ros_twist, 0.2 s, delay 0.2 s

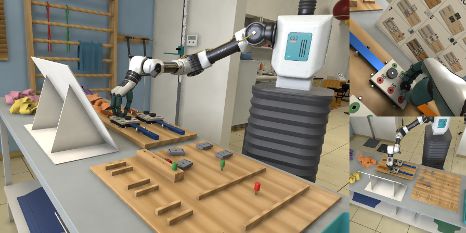R 464 -579 60, 1 0 -100, 99 -14 0, 18, tips 13 31 124, 24 62 125, 6 64 126, -9 40 60, -21 40 54. Base. Camera 1245 116 315, -84 -48 -24, -51 86 7

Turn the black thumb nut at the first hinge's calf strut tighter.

twist: {linear: {x: 0.000, y: 0.000, z: 0.000}, angular: {x: 0.00, y: 0.03, z: -1.04}}
gripper: {position: 0.002}
thumb: {thumb_x: 0.003, thumb_y: 0.005, thumb_z: -0.005}
index: {index_x: 0.000, index_y: 0.000, index_z: 0.000}
middle: {middle_x: 0.000, middle_y: 0.000, middle_z: 0.000}
ring: {ring_x: 0.000, ring_y: 0.004, ring_z: -0.006}
little: {little_x: -0.001, little_y: 0.002, little_z: -0.005}
cmd_vel: {linear: {x: 0.000, y: 0.000}, angular: {z: 0.00}}
